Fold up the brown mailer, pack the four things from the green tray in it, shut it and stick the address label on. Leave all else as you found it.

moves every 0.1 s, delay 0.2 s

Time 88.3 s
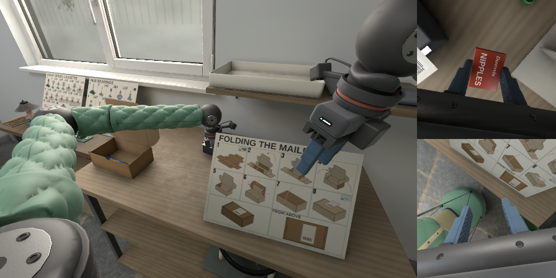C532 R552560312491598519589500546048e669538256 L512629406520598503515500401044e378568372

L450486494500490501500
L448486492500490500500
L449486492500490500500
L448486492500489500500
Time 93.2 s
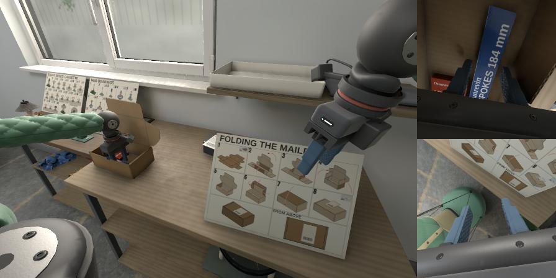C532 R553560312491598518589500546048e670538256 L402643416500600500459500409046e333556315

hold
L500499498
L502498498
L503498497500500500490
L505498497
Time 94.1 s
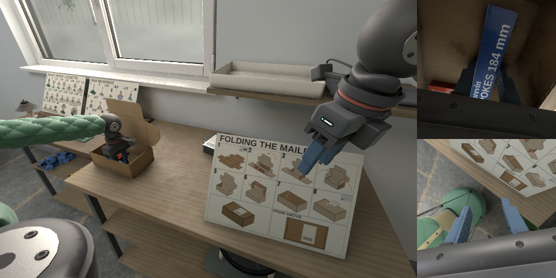C532 R553560312491598519589500546048e670538256 L404645415500600500459500409033e333556315

hold
hold
L500484498
L500470498e499503498
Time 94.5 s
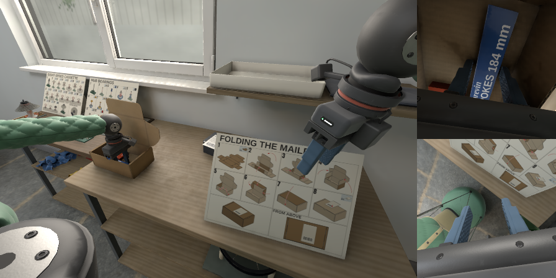C532 R553560312491598518589500546048e670538256 L404645415500600500459500409044e333556315

L500464499e499504498
L500466499
L500465499
L504467498500499500500
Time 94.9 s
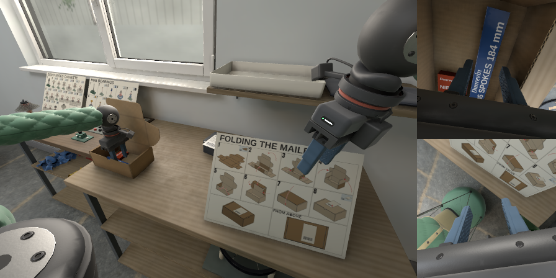C532 R553560312491598519589500546048e670538256 L404632415500600500459500409044e332556313

L520471492501496499500
L536477486501494498500e505505512
L547487483501492497500e507506517
L552496482501491496500e508504519
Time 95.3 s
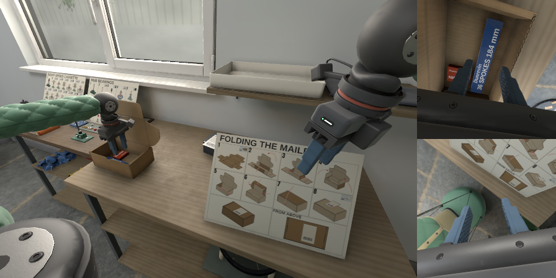C532 R553560312491598518589500546048e670538256 L412620412502600501464501407044e332556313

L555501481500491496500e510505524
L555504482500491496500
L556504483500491496500
L554507484500491497540
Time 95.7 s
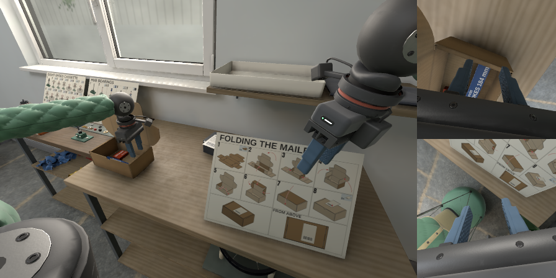C532 R552561312491598519589500546048e670538256 L435620404507600502477504403044e335559321

L554506486500491497500
L554507488499491497500
L554507491499491497500
L556507494499491498500
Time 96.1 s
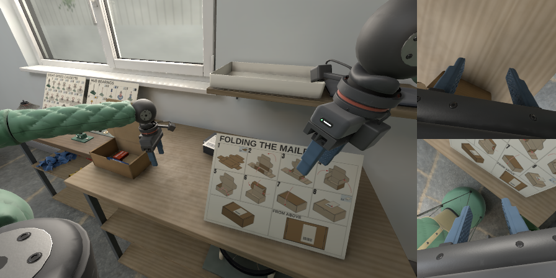C532 R552561312491598518589500546048e670539256 L458624398510599503490504401084e343560335

L555508497498491499500
L556508500497492499500
L555508504498492499500
L555508505498492500500
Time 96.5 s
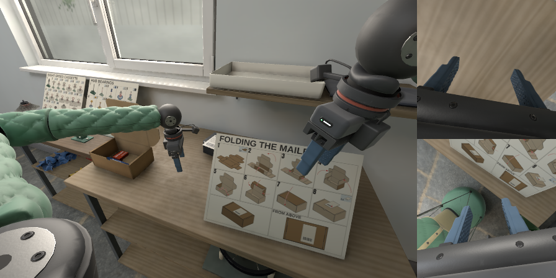C532 R552561312491598518589500546048e669538256 L482628397512599501504501400084e357564353

L554508505499493501500e548511543
L554507505500493501500
L554505505500493500500
L554505505501493500500
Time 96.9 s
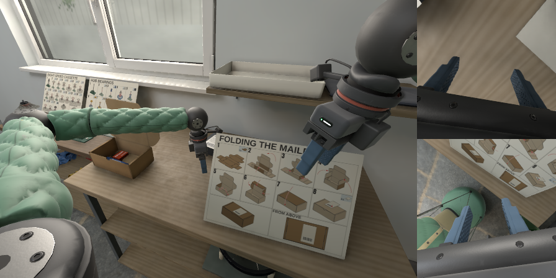C532 R552560312491598518589500546048e669538256 L505632399510599501515499401084e376569370

L553504507502493500500
L554503508502493500500e553509528
L553502511501492499500e553506525
L555500513502491499500e554506523
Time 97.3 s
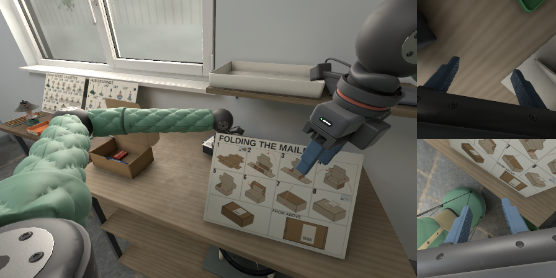C532 R552560312491598518589500546048e669538256 L527635403510599503525500403084e397573382

L554498515502491498500e555507520
L553497516502491498500
L552497518502490498500
L552496520502490497500
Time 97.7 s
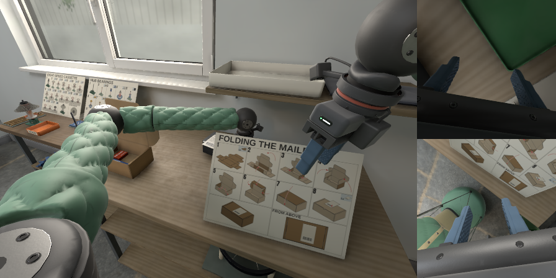C532 R551560312491598518589500546048e668537256 L551635409511599506538501408084e419574391

L551496522502490497500e554504510
L552496522502489497500
L551495522502489497500
L551496523502489496500
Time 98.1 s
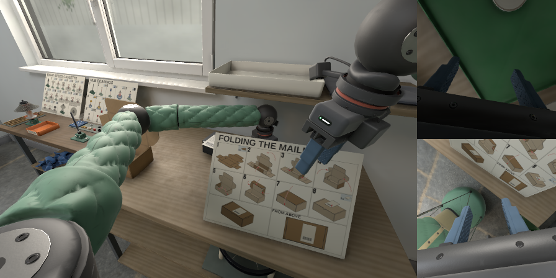C532 R551560312491598518589500546048e668537256 L573634418513599509552501415084e440575395

L545499522502490497500e550505501
L536502518501492497500e544503500
L521500511501495498500e528504499
hold
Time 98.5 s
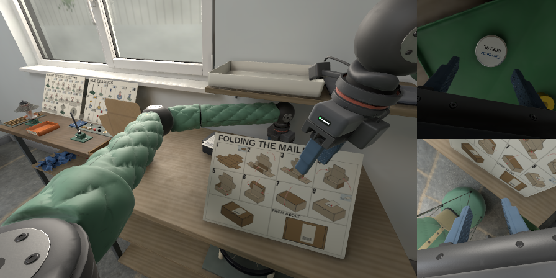C532 R551560312491598518589500546048e667537256 L592635427515598513564500423084e459576395

hold
L499498499
L500500499
L501510499
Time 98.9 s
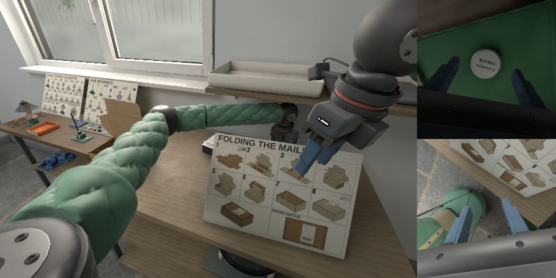C532 R551560312491598519589499546048e668537256 L594635428516598513566500424084e461577395

L500520499
L500521498
L499514499
L500505499
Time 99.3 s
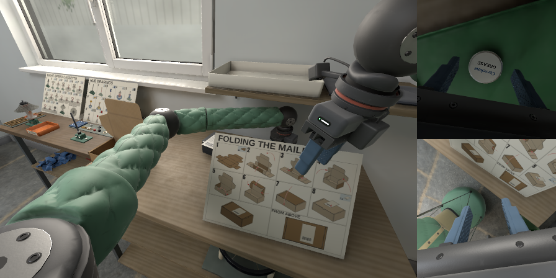C532 R551560312491598518589500546048e667537256 L594642428516598513565500424084e461580395

hold
hold
L500498499500500500462
hold
hold
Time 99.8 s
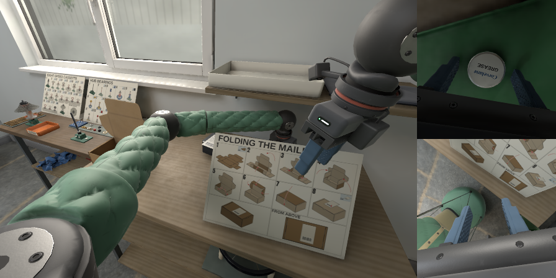C532 R551560312491598519589500546048e668537256 L594644428516598514565500424084e461581395

hold
hold
hold
hold
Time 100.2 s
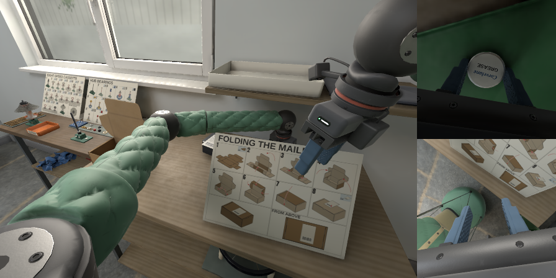C532 R551560312491598519589500546048e667537256 L594644428516598513565500424055e461581395

hold
L500487499
L497477498
L480475492501500500500e486489502
L462481486
L452485483501500500500
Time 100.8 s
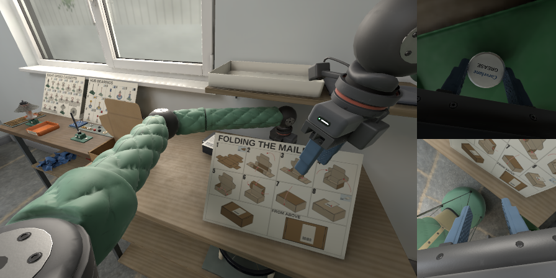C532 R551560312491598519589500546048e667537256 L590637427516598514565500424055e457578395

L449490482
L449493483500500500500
L449495483500500500500e454497493
L449495483
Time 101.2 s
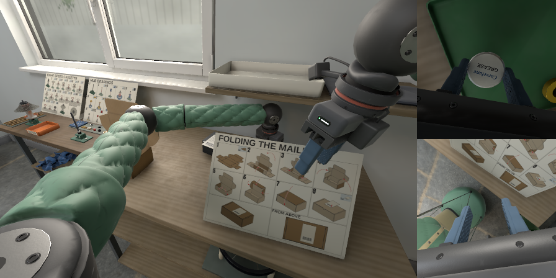C532 R551560312491598519589500546048e668537256 L570632421517597516565501424055e436576394

L450495483501499500500
L450496484
L450497485
L451497486
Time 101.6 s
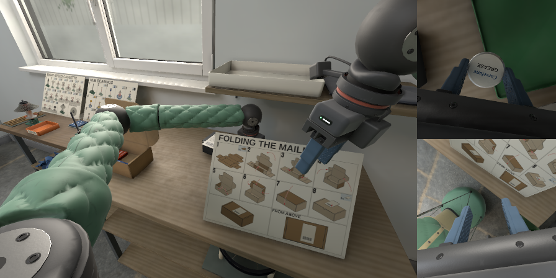C532 R551560312491598519589500546048e668537256 L548631415517597517566502425055e413574389

L450497487e458493482
L451497488499499500500
L451496489499498500500
L451496490498498500500
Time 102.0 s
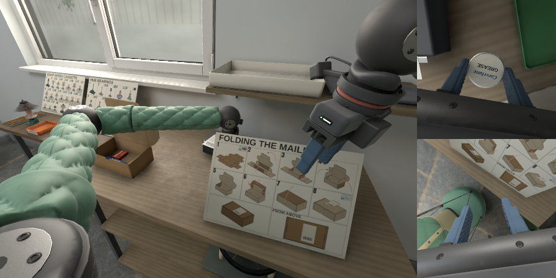C532 R552560312491598519589500546048e669537256 L527630410517597517567502425055e393571380

L451496492
L449494493498498501500
L448491493
L447487492499498500500
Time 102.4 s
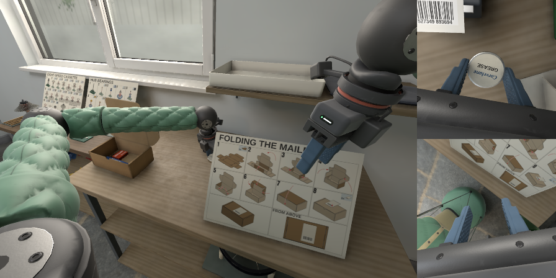C532 R552560312491598519589500546048e669538256 L505629407516597515568500427055e374568368

L448484491
L448483492499499501500
L450483494499499501500
L449482496
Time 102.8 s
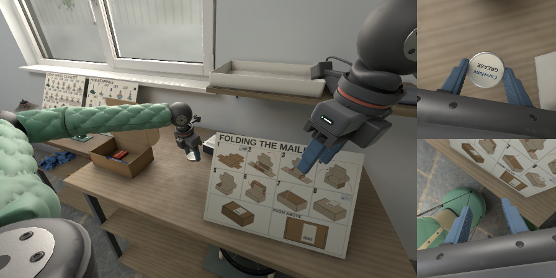C532 R552560312491598519589500546048e669538256 L483623404516598514570499428055e356564352

L450482498500499500500
L448483502
L449485506501499501500
L449487511e482497470
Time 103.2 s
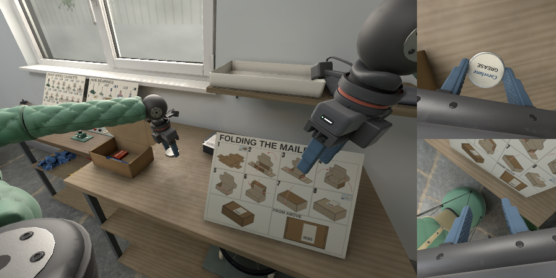C532 R552560312491598519589500546048e670538256 L461616404516598514571499429055e342559334

L451490515
L451493520500499500500
L451496522
L454500523e495499489
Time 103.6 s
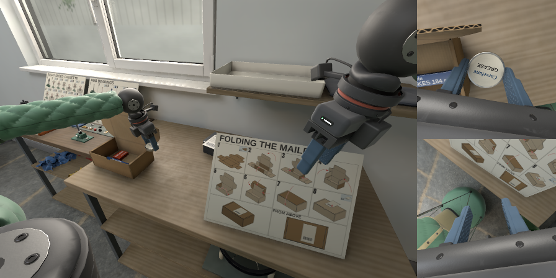C532 R552560312491598519589500546048e670538256 L439613411515598515572499430055e335558321

L455507525e498502495
L462519523
L471529518
L484535510
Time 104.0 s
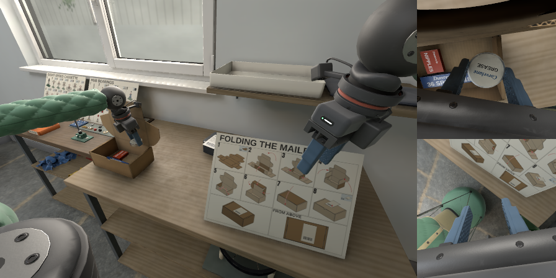C532 R552560312491598519589500546048e670538256 L421617422515598515572499430055e333557316

L495534502
L500532499
L501531498e505503511
L501526499e504506510
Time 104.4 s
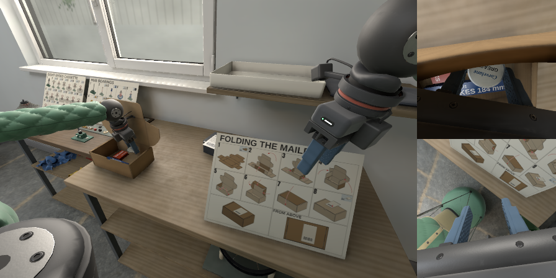C532 R553560312491598519589500546048e670538256 L417633425515598515572500430055e333556317

L500519499
L500513499
L500509498500500500512
hold
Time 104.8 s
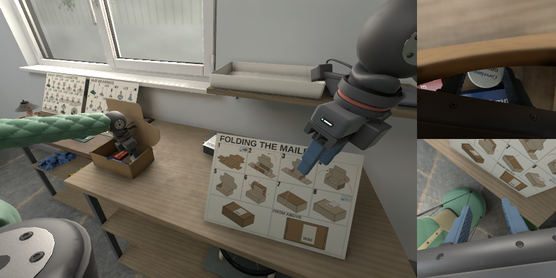C532 R553561312491598518589500546048e670539256 L417643425515598515572500430055e334558319

hold
hold
hold
hold
L500478499
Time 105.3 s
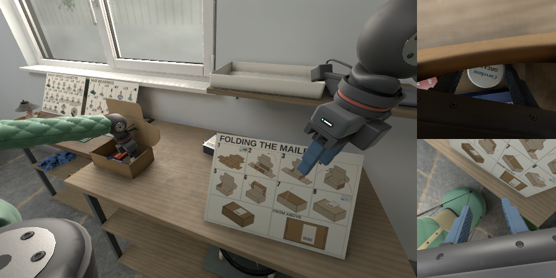C532 R553561312491598519589500546048e670539256 L417644425515598515572500430067e334558319

L500458499
L500450498
L503452496
L515460487500505501500e500503501
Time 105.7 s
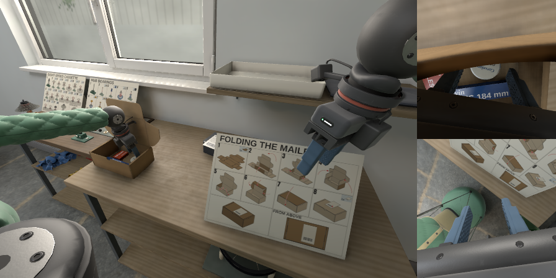C532 R553561312491598519589500546048e670538256 L417631425515598515572500430067e333557316

L527472476500511501500e501505503
L537486470500515501500e502503506
L542496467500518501500e505502512
L545502467500519500500
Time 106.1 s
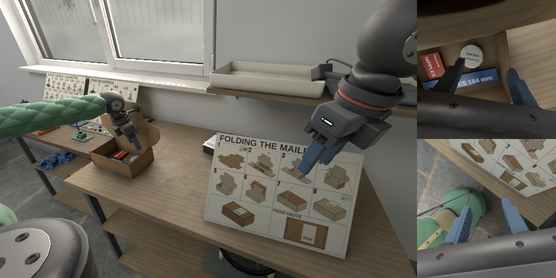C532 R553560312491598519589500546048e670538256 L427618416516598513562501421067e333557316

L547505469500520500500
L548509472499520500500
L549508478500520500515
L551509483500521500500
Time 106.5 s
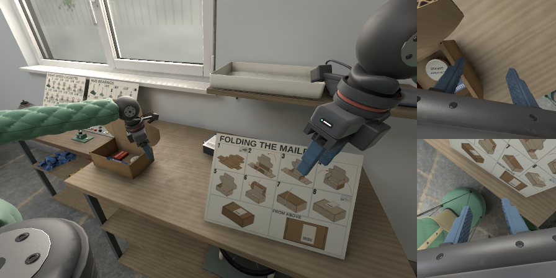C532 R552561312491598519589500546048e670539256 L446621404518598508537501407067e336558323

L552509489500521500500
L553510494500522500500
L553510498501522500500
L554509501501522500500
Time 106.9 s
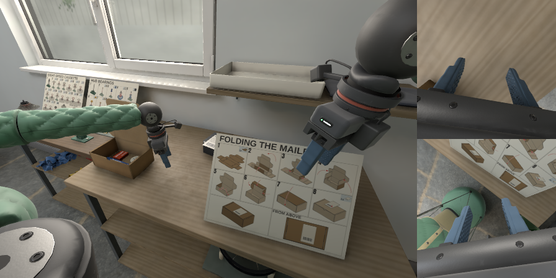C532 R552561312491598518589500546048e670539256 L468626399519598502506501400078e346561339

L553509503501521500500
L553509504500521499500
L552508504500521499500
L552506502499520499500e547510541
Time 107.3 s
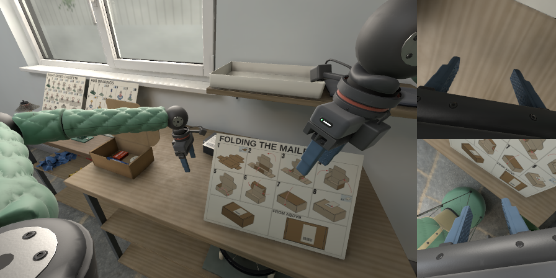C532 R552561312491598518589500546048e669538256 L491631400520598496473502404082e362566358

L553505500499520499500
L553503497499520498500
L554502494499521498500
L554501493499520498500
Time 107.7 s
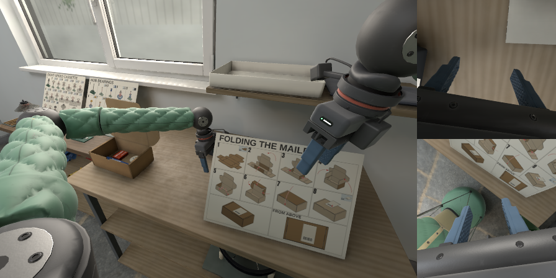C532 R552560312491598518589500546048e669538256 L514634400519598489445501416082e381570374

L553500492498519499500e553509528
L554499491498520499500e557505527
L552498491499519499500
L553497490499519499500
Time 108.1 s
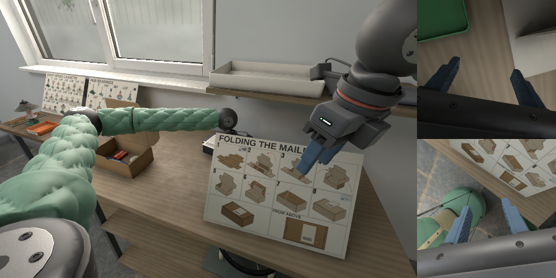C532 R552560312491598518589500546048e669538256 L536635397516597480423500436082e404573385

L553497489499519499500
L553496490499518499500
L552496490499518499500e563504513
L552496489499519499500e564503510
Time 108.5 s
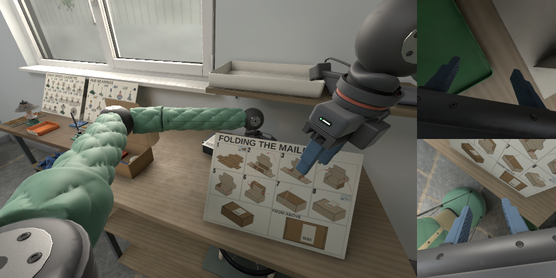C532 R551560312491598518589500546048e668538256 L559634393510596474408499460082e428576392

L552496489499519499500e566503507
L553497489499518499500
L552498490499518500500
L546500491500517500500
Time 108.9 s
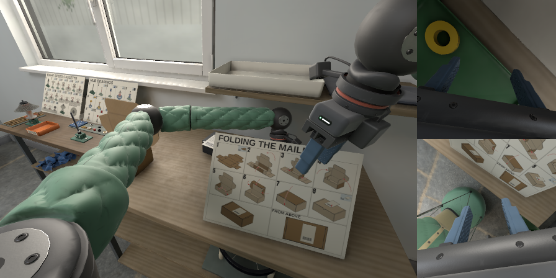C532 R551560312491598518589500546048e668537256 L581633388503595470401500488082e453576395

L539502492500514499500
L522502494500508499500
hold
hold
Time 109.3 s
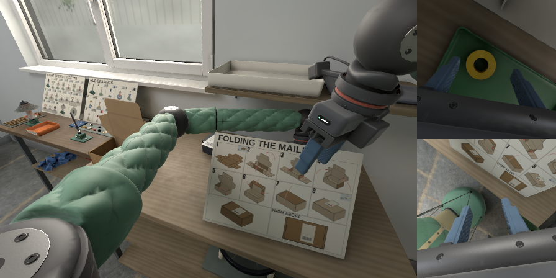C532 R551560312491598519589500546048e667537256 L597634385497595469400500508082e471578394

hold
L500511500e505507498
L500522501e507510498
L500521500
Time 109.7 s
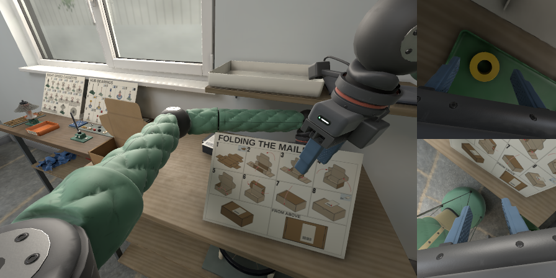C532 R551560312491598519589500546048e667537257 L597636386498595469400500508082e472579394

L499514500
L500505499
hold
hold
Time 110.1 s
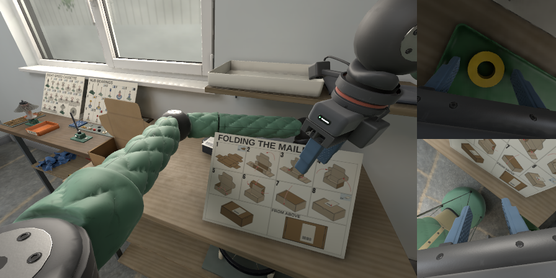C532 R551560312491598519589500546048e667537256 L597643386498595469400500508082e472581394

L500498499500499500462
hold
L500499499500500500500
hold
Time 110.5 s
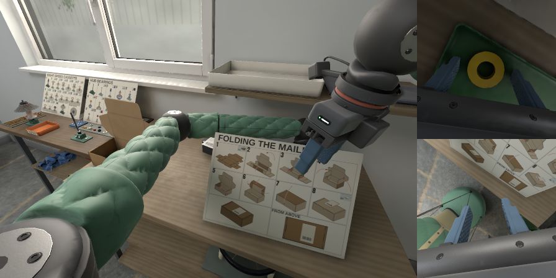C532 R551560312491598519589500546048e667537256 L597643386498595469400500507076e472581394

hold
hold
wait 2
L500487499
L496477499500499500500
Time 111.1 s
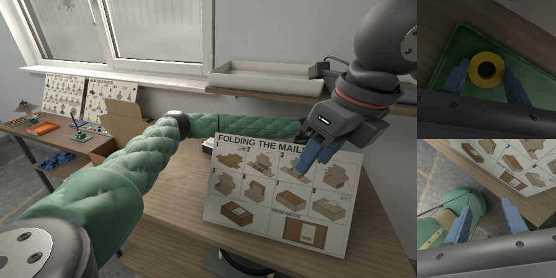C532 R551560312491598519589500546048e667537256 L597643386498595469400500507054e472581394

L479475499501493499500
L460480499501487499500e457493504
L449484500501484498500
L447488500501483498500
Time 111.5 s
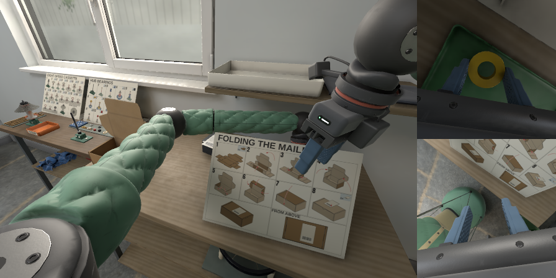C532 R551560312491598519589500546048e667537256 L588634386502596471400501497054e460577395

L447491500500483498500
L447492501500482498500e440499492
L449494501500483498500e441498489
L449495502499483498500e445497487
